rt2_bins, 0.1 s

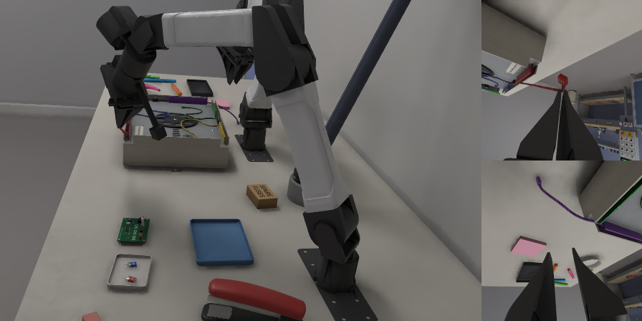R 91 -495 139, 29 -37 -88, 82 58 3, 26. L 416 -75 140, 26 -62 -74, 92 39 -1, 3. Camera 403 918 489, -23 -89 -39, -97 20 10

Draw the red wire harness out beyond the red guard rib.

0 128 128 128 128 128 128 168 128 130 116 129 128 129 247
